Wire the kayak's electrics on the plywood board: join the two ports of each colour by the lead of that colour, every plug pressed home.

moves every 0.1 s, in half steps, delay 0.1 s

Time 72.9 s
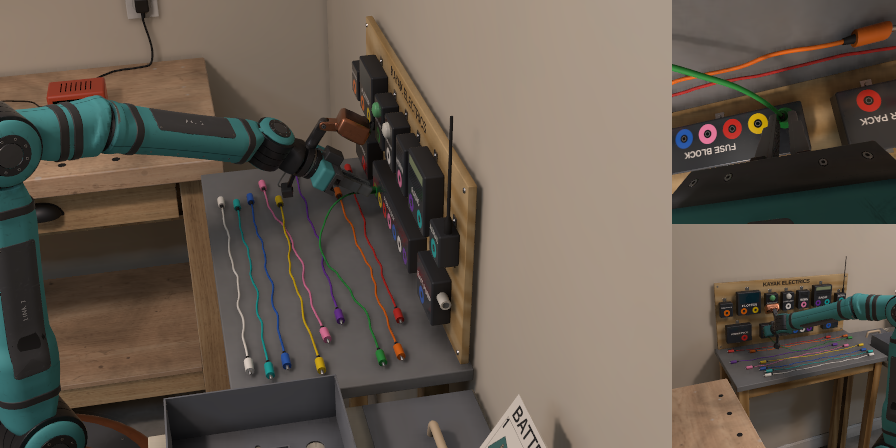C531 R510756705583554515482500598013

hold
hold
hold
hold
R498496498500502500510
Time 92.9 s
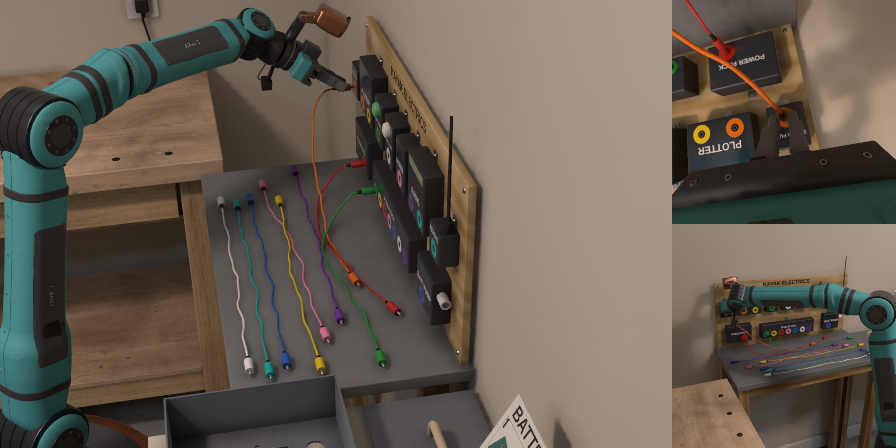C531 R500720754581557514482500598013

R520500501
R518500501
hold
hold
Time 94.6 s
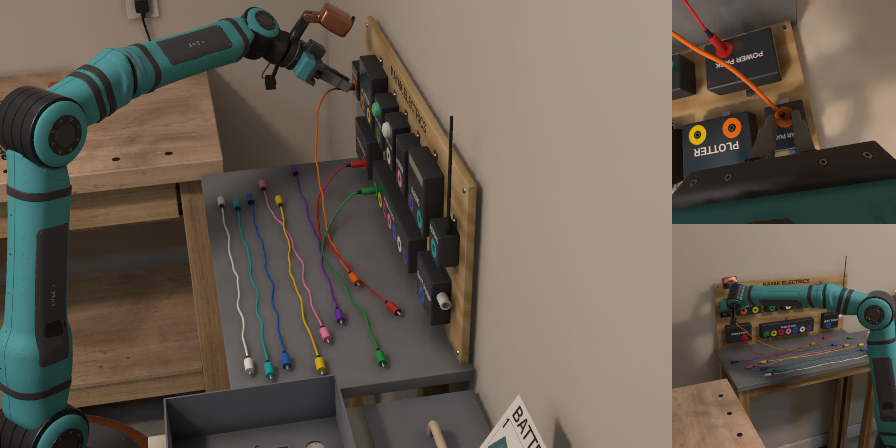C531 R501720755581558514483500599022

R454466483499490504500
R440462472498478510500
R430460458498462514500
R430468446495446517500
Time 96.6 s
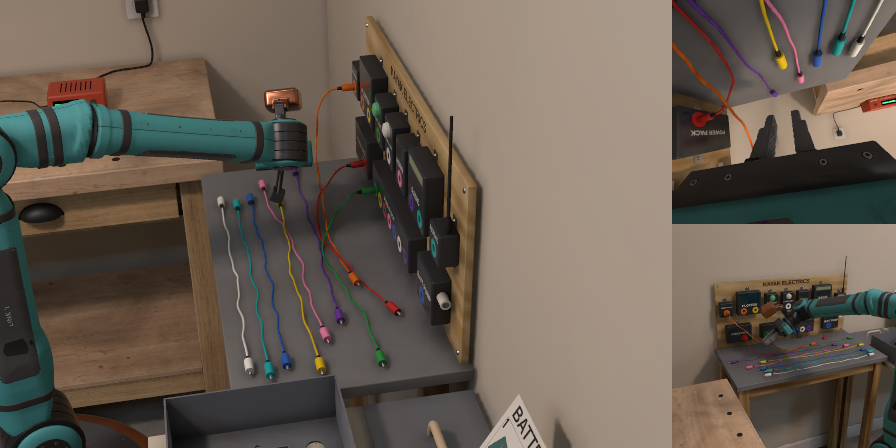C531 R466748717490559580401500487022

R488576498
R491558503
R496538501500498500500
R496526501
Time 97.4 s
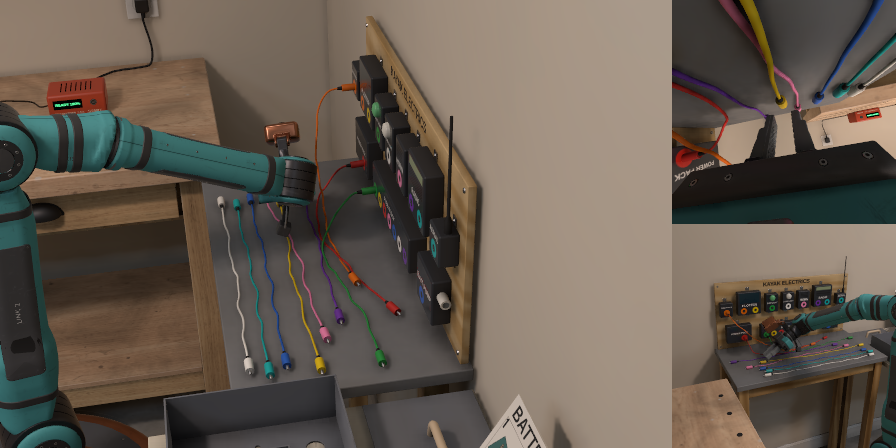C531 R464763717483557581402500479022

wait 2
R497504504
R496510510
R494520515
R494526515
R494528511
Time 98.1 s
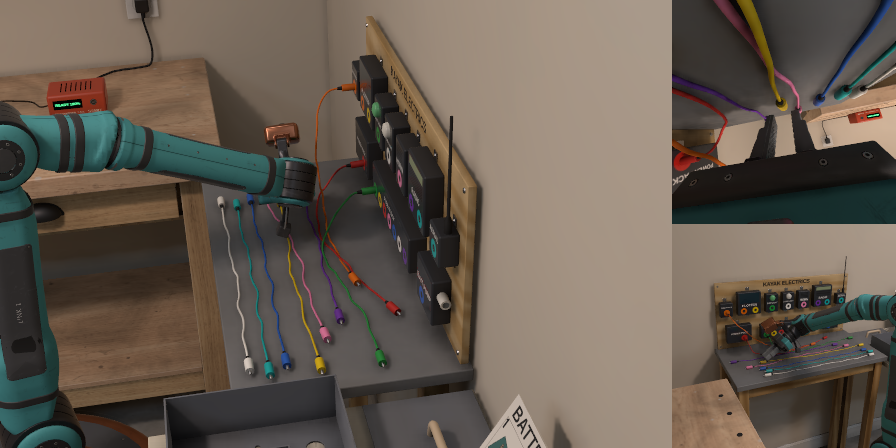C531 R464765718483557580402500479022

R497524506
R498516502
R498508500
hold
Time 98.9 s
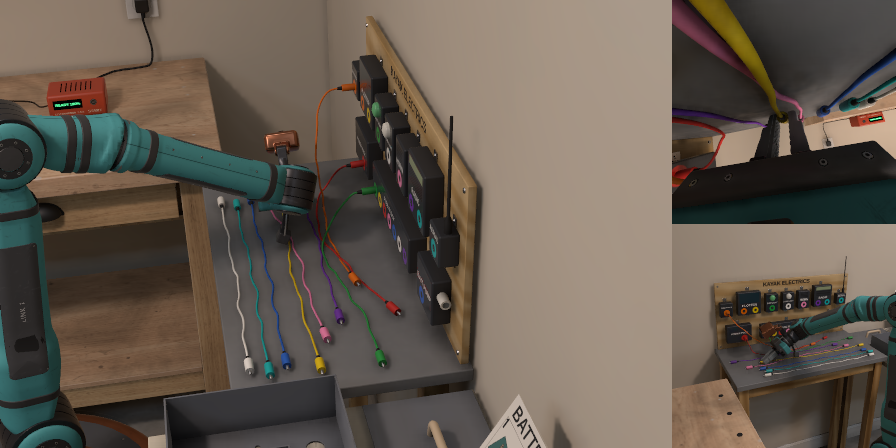C531 R463770719483557580402500479014

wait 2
R498486498
R498472498498500500500
R503450494494506499500
R510432489488514498500
R521426481480530497500
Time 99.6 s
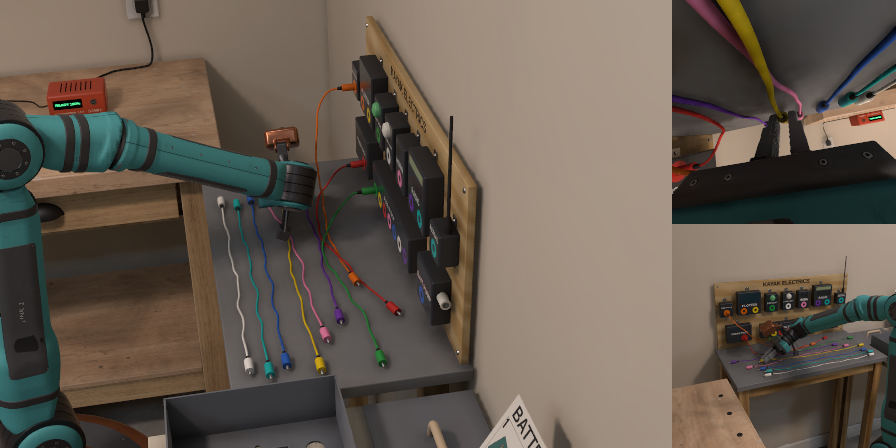C531 R463767719483558580402499480014

R535428473474546496500
R548444463470564497500
R560460455469580501500
R569474446473590502500
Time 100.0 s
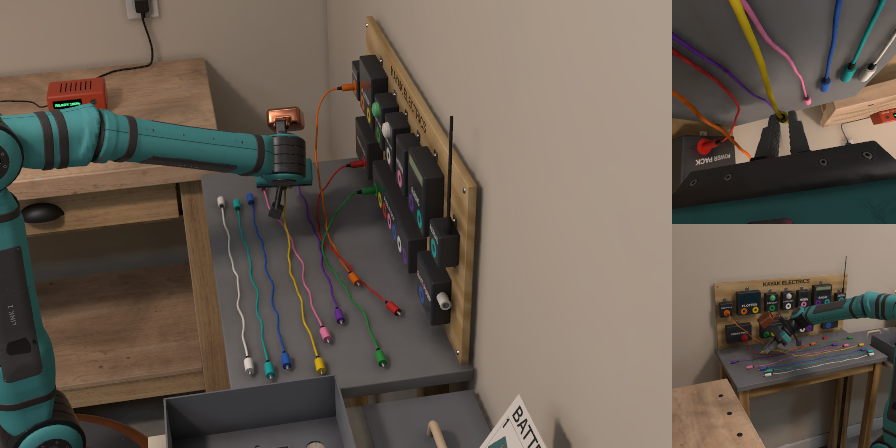C531 R467757716498567575400499498014

R574482441479596503500
R574482441490598500500
R572484441499596496500
R568484444506592491500
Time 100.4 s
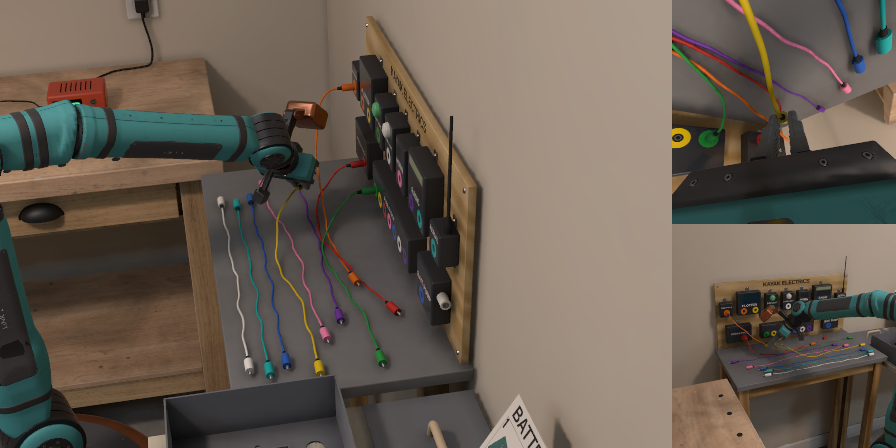C531 R478754709527576560410499543014

R559486449510580487500
R552488456513572484500
R547490459513564484500
R542494462511558482500
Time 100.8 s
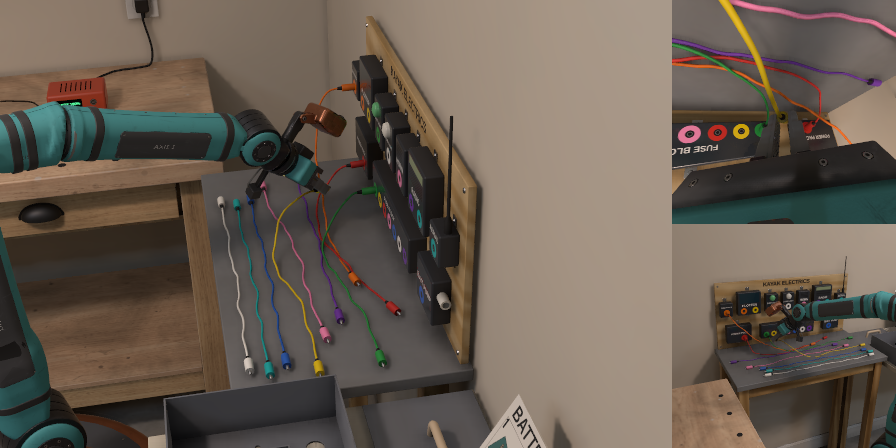C531 R488752701553572544436500577014

R540500466509554481500
R538504468507550479500
R541510470507548479500
R547514473508544477500
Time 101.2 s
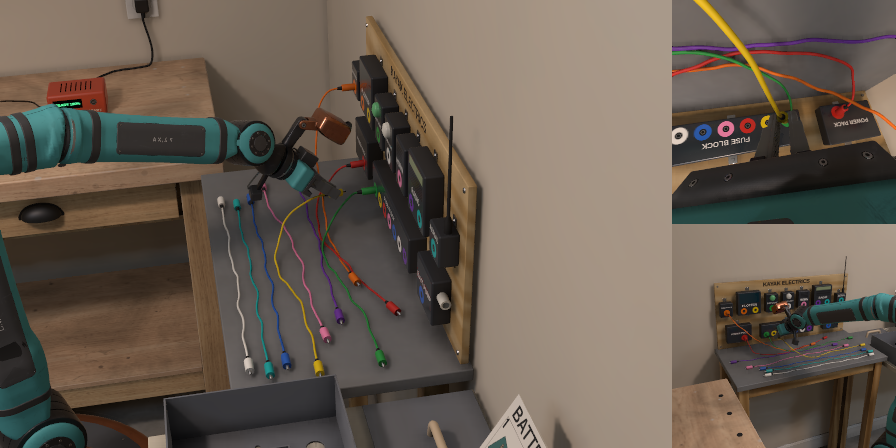C531 R494752696570565530461500592014

R548518481505536481500
R546516489505524485500
R539510496
R534504501
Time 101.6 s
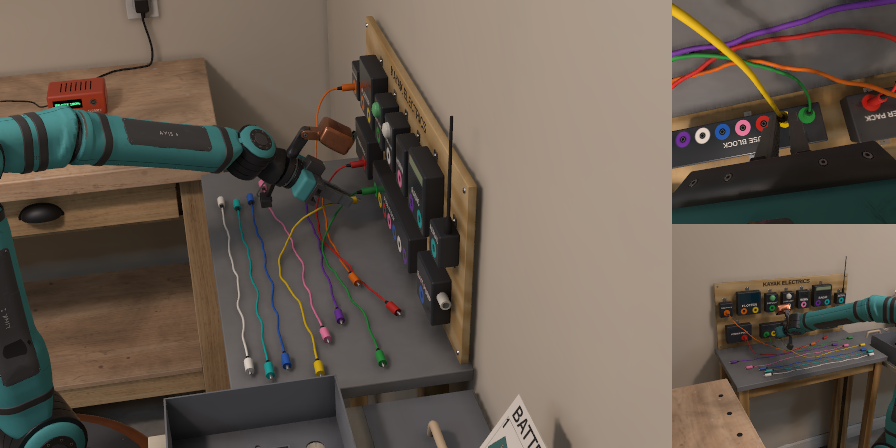C531 R501755693581557517480500598014

R528500502500504498500
R522498502
R514498500
hold
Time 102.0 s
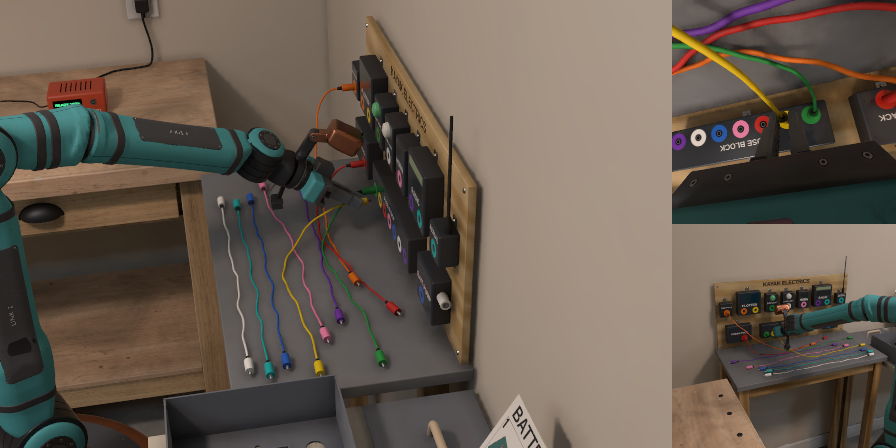C531 R506756693582555515483500598014

hold
hold
hold
R504496499
R508496499
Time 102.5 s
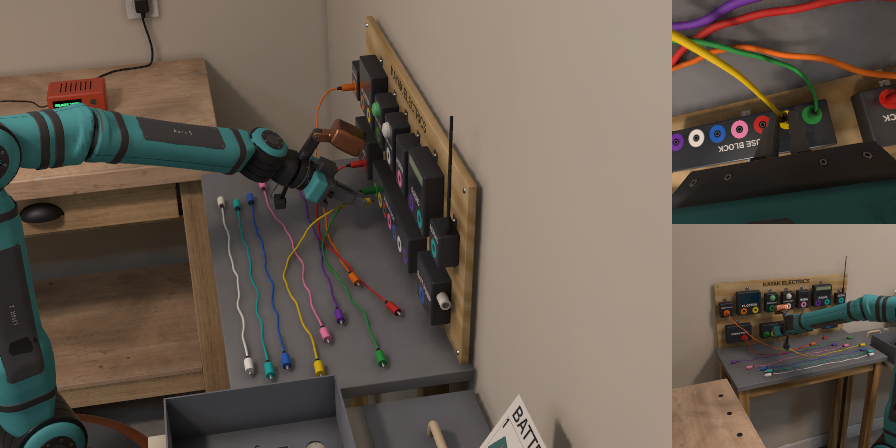C531 R507756693582555514483500599014

R514496500
R518496503
R520498503
R522498503500498498500
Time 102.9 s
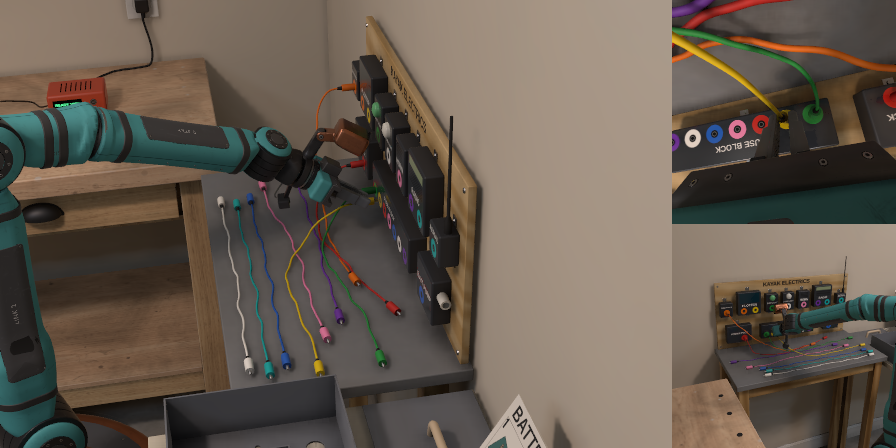C531 R509756694582555514483500599014

R520500501
R520500501501498496500
R522500502
R522500503
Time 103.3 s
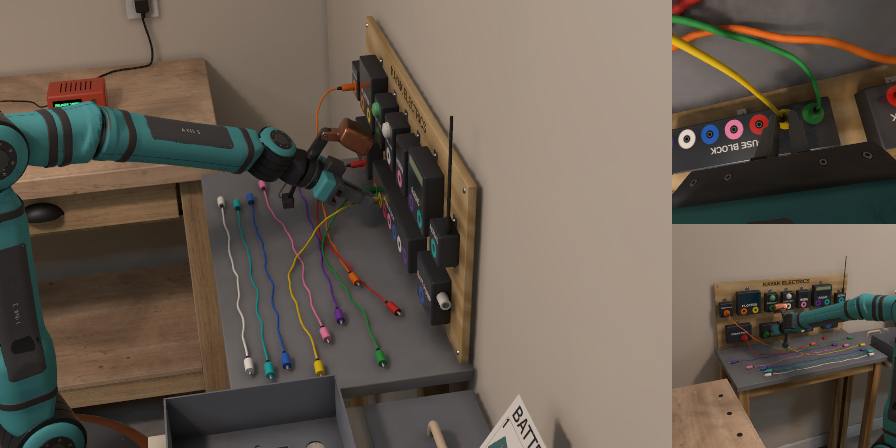C531 R511756694582555515482500598014

hold
hold
R506498499500500500500
R498496498500500502500
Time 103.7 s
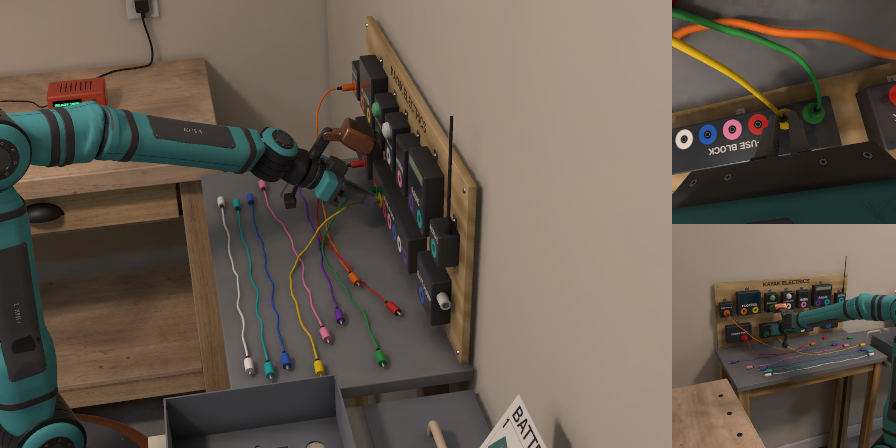C531 R512756694583554515482500598014

hold
hold
R498498498
hold
hold
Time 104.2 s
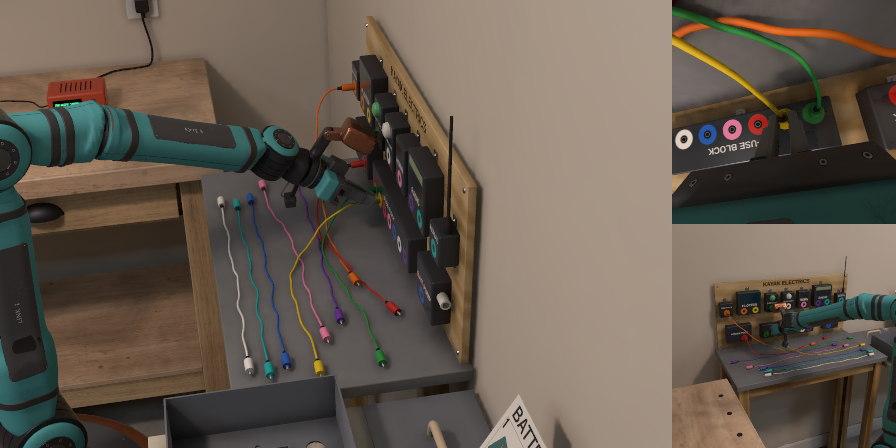C531 R512756694582555515482500598014

R498498498500500500510
R498498498500500500508
hold
hold
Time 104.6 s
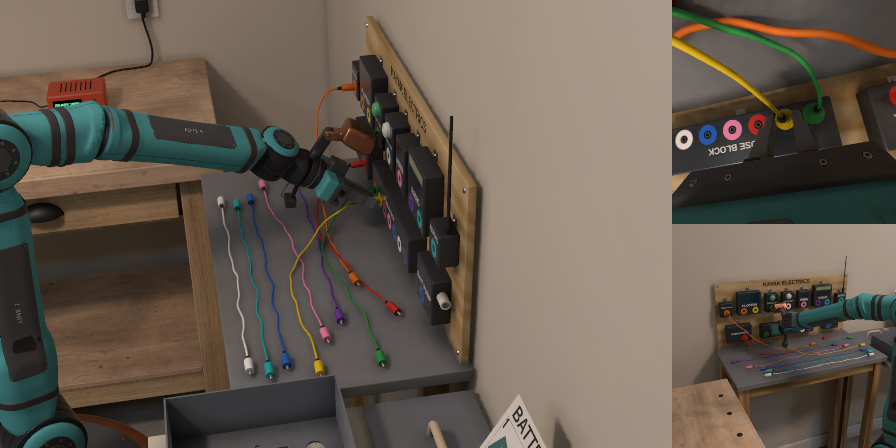C531 R512756694582555515482500598022

R492492497
R485486495
R472476487500504500500
R456464473500508500500
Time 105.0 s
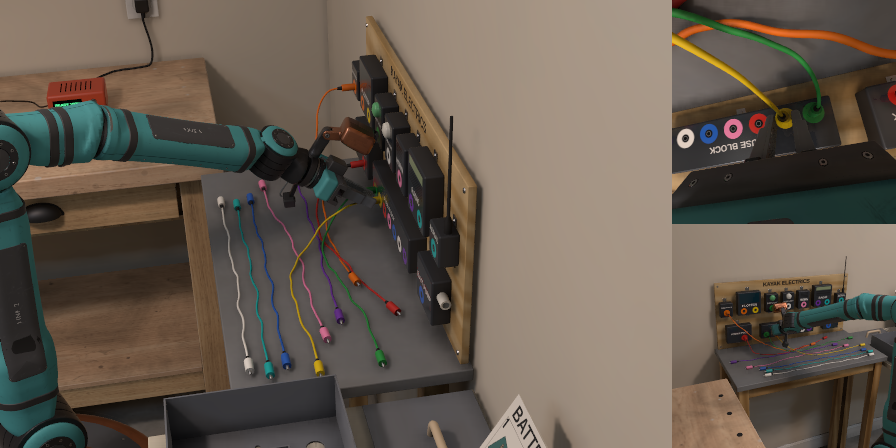C531 R511755694582555515482500598022

R445460449500518500500
R440462420500530500500
R445472388500546500500
R454484359500560500500
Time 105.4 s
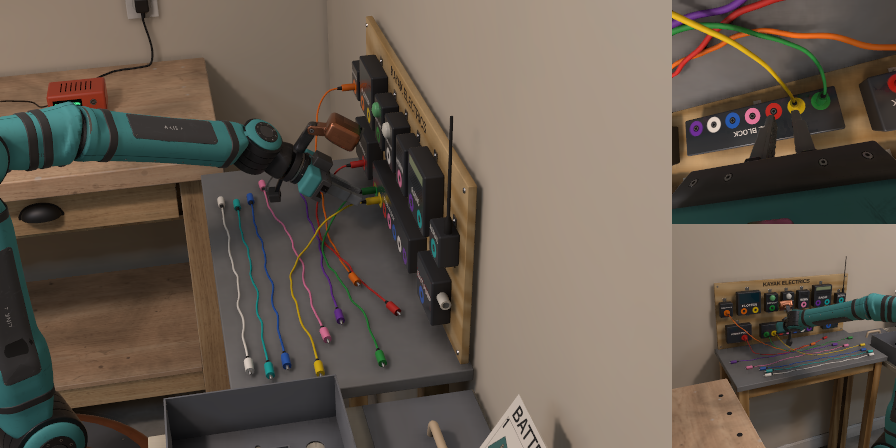C531 R504750687583555507491500600022

R462494332500572500500
R464500310500582502500
R462504291500590502500
R460504279500596502500
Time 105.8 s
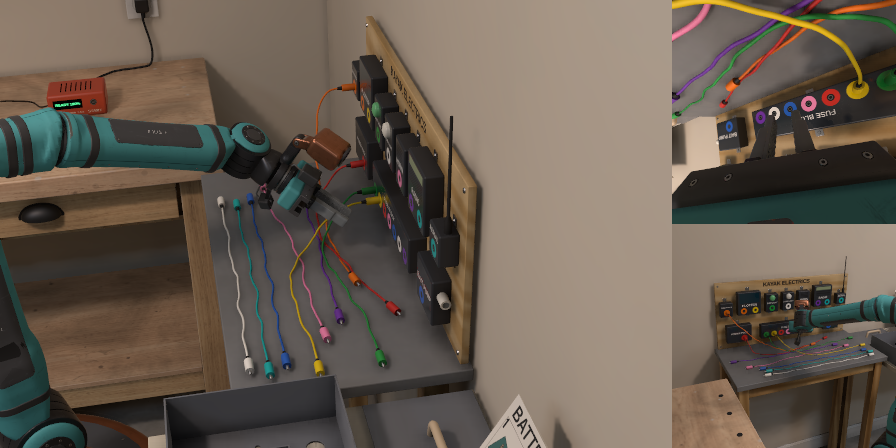C531 R498750663580556479526500597022

R459504273500600502500
R457506272500600502500
R457506276498598502500
R458506285498596502500
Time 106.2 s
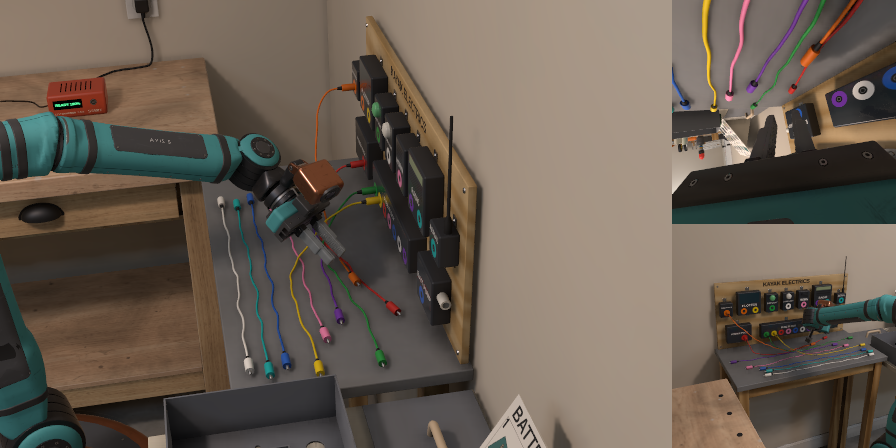C531 R493751630561557445568499573022

R461506299498590502500
R464510318500582502500
R469516341500570500500
R475524366498556500500
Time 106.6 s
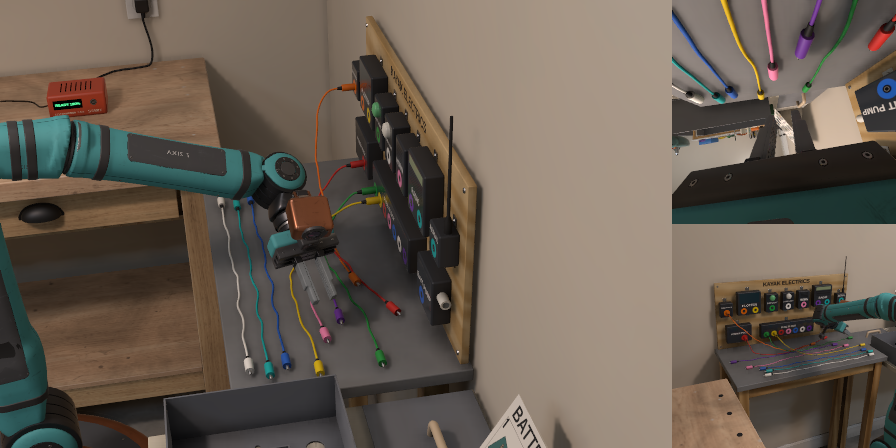C531 R488752601531558424593500537022

R482532398498542500500
R489538429
R493542456
R498542477500506502500
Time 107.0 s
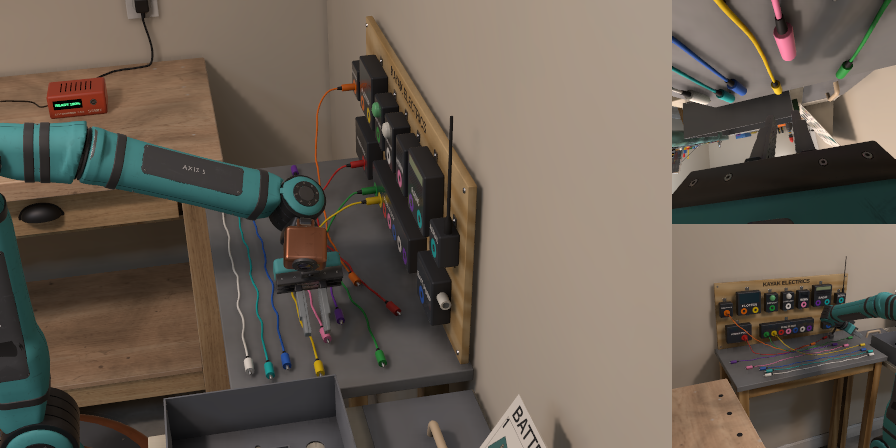C531 R485757586514558419599500517022

R498534488
R499526494500502500500
R498518498
hold
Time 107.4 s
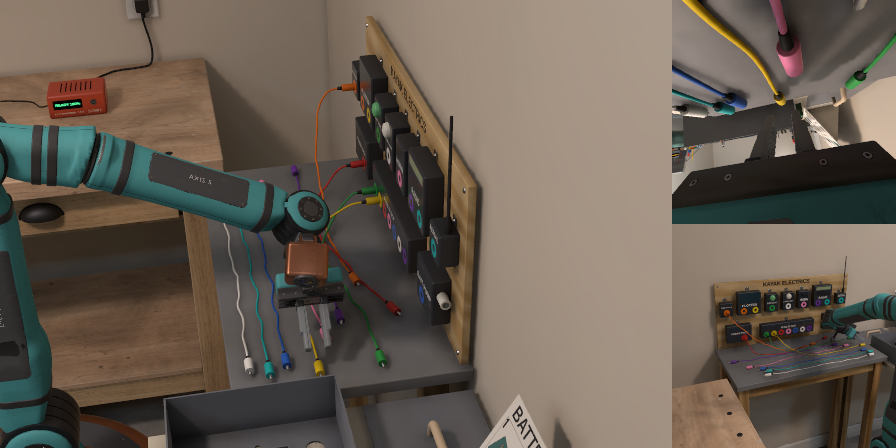C531 R485762584512557419599500515022

hold
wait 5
R498500502
hold
hold
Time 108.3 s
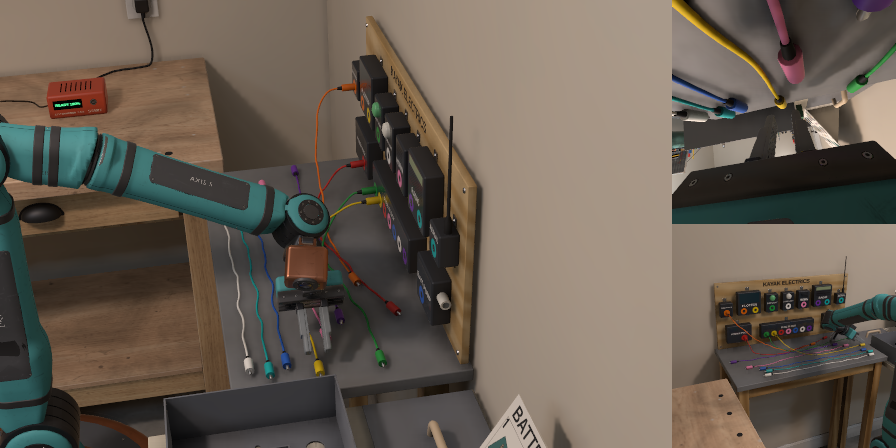C531 R485763584512557419599500515022

R500498500
hold
hold
R499504494
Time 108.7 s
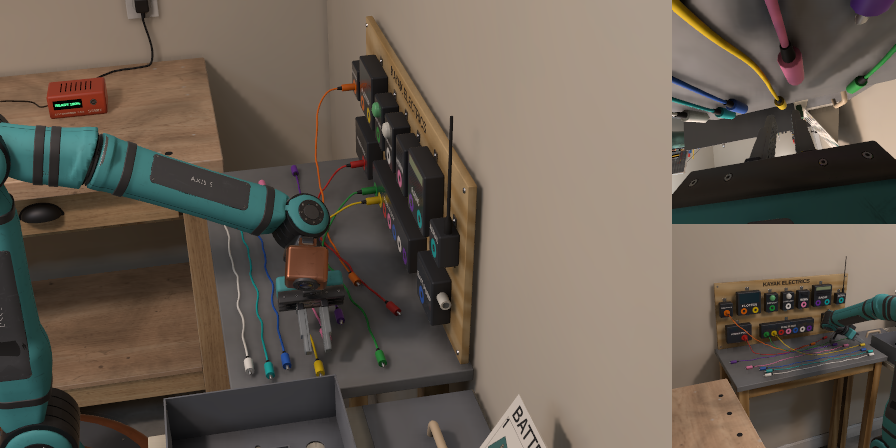C531 R485764584512557419599500515022

R498510488
R499520484
R499528482
R498528486
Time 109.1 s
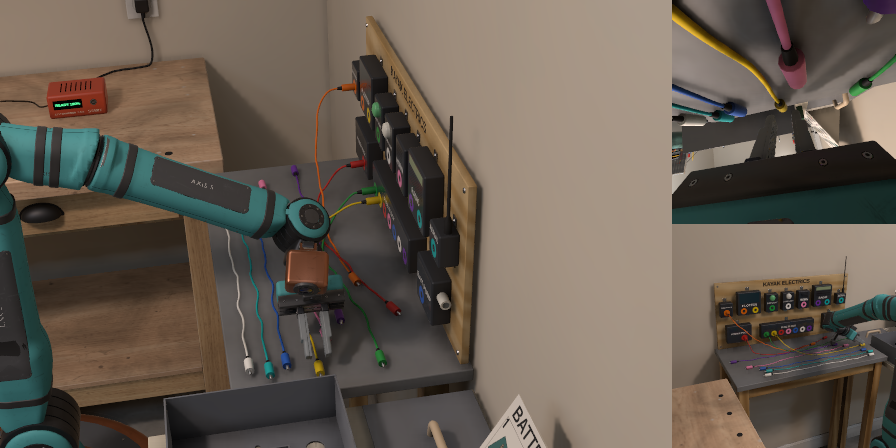C531 R485765582512557419599500515022

R497524491
R499516496
hold
hold
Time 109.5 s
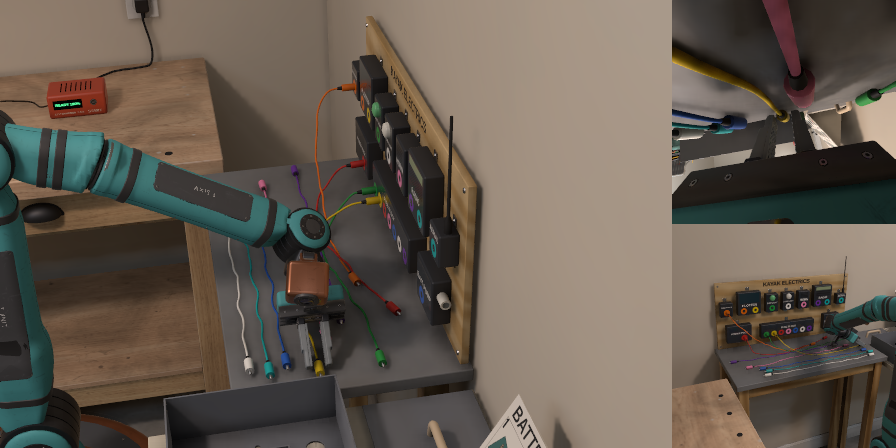C531 R485769581512557419599500515022

R498498500500500500478
hold
hold
R498498500
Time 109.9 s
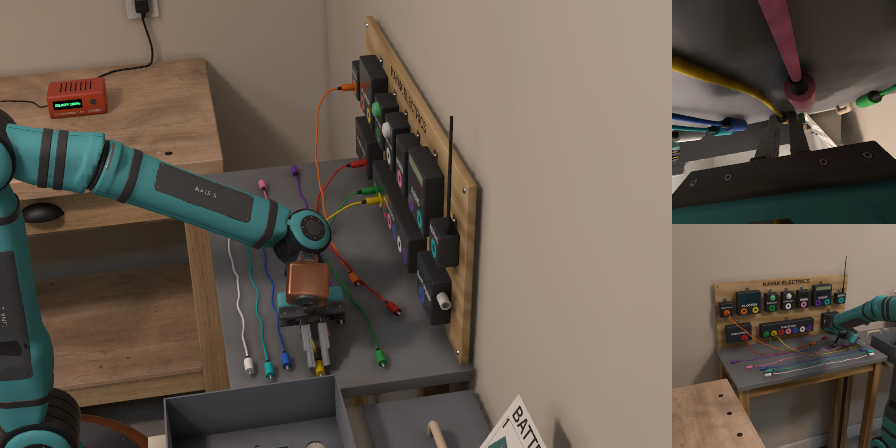C531 R486770581512557419599500515013

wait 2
R498484500
R498464502
R498432510500496500500
R500404524500492500500
R502386549500484500500
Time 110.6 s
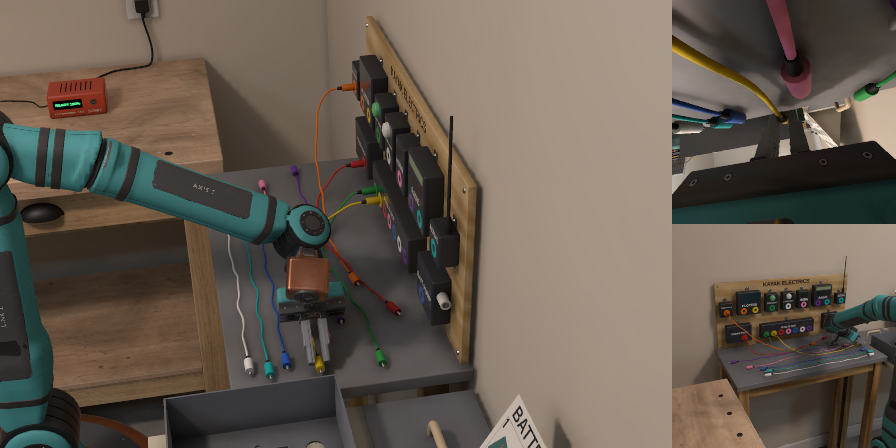C531 R486766581512557419599500515014

R504380578500474500500
R507386608500462500500
R509396635500454500500
R511400660500444500500
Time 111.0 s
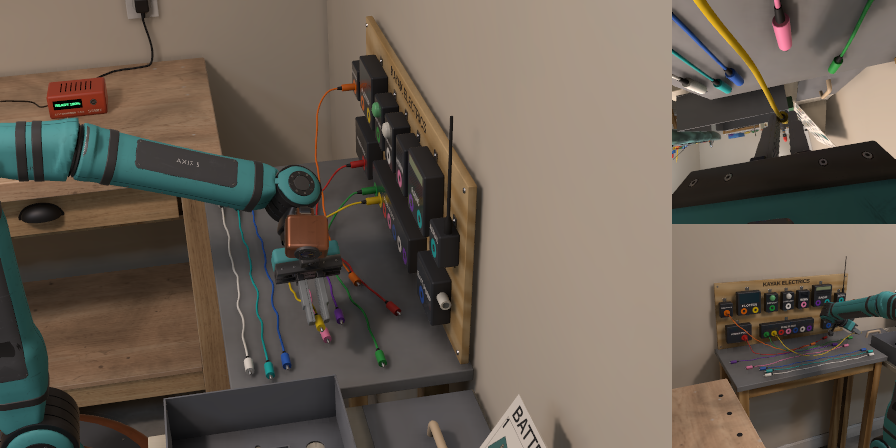C531 R486750591521557421597500525014

R511404682500438500500
R512404700500430498500
R514404715502426498500
R514408727502422498500
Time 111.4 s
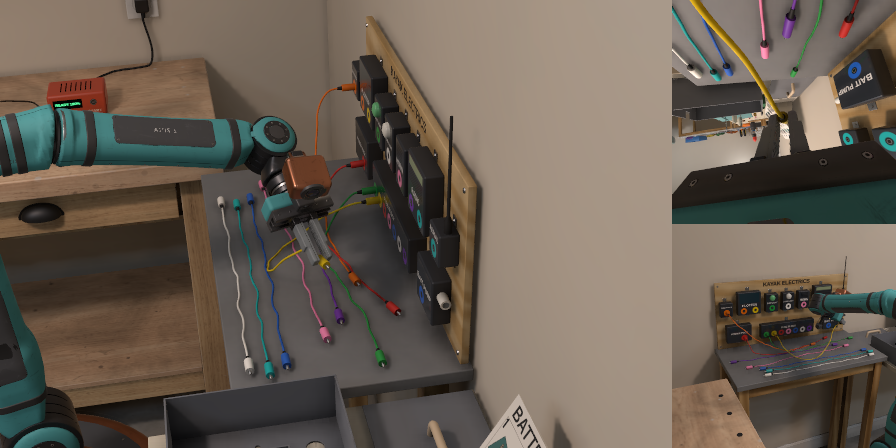C531 R488735615542557430585501552014

R515412733502420500500
R515422737502418500500
R514432739502418500500
R513446735502418500500
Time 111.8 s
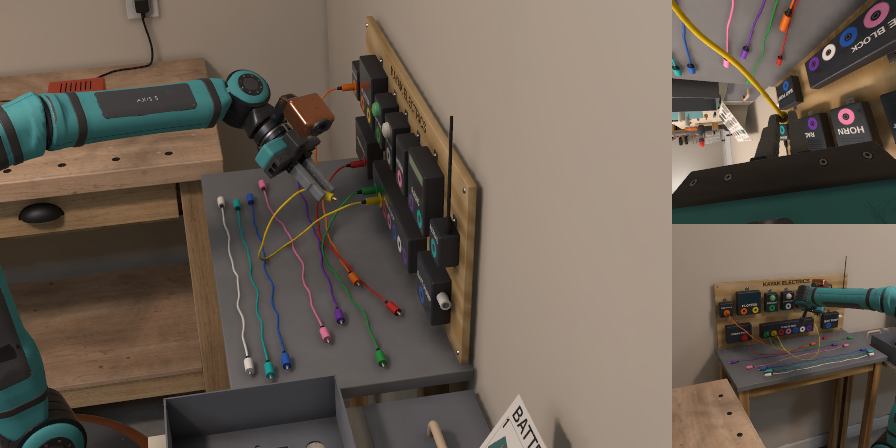C531 R491722649566557451559501581014

R512460729502422498500
R510474716502426498500
R510488702502430498500
R509500682502436500500
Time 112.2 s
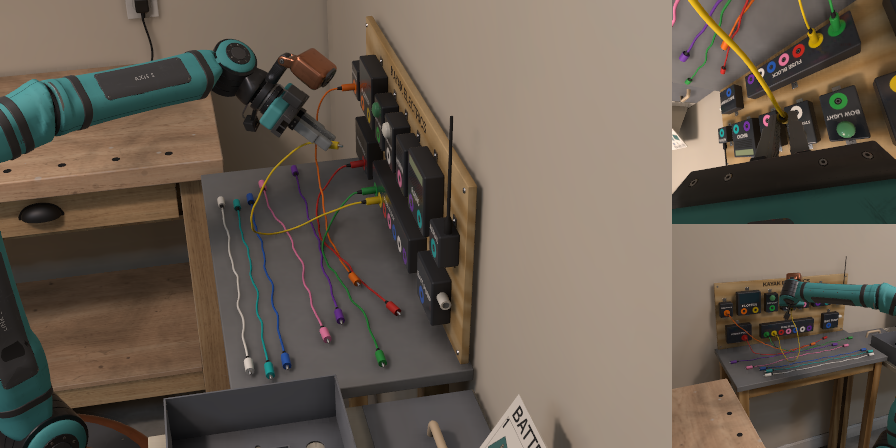C531 R493715682579558480524501597014

R511510660502444500500
R515520632502454500500
R520528604502464498500
R527530573502474498500
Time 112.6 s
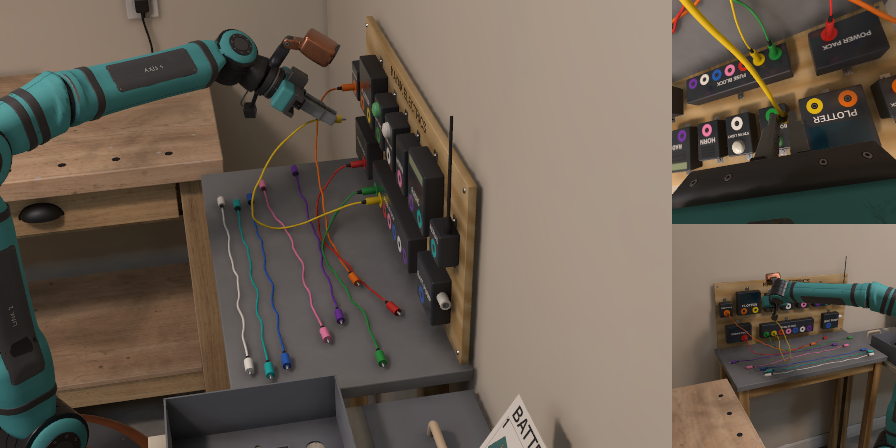C531 R494716708581558504494501600014

R531526547
R532518525
R532508513
R525502506
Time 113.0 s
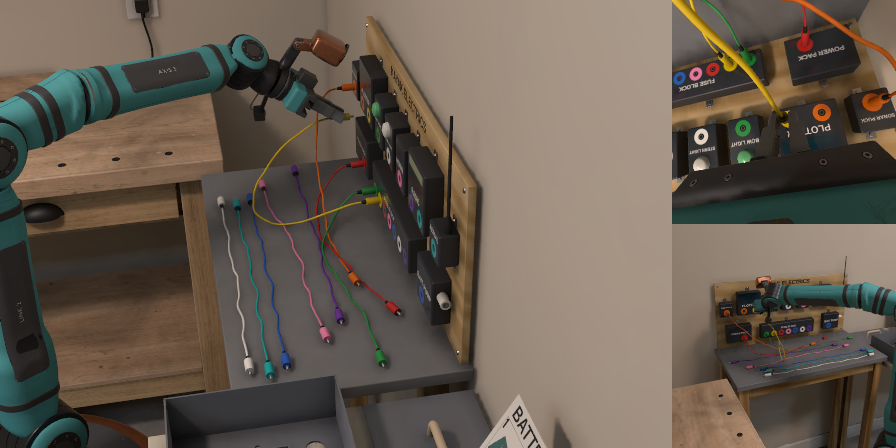C531 R498720717581557514483500599014

R520498503
R512498500
hold
hold
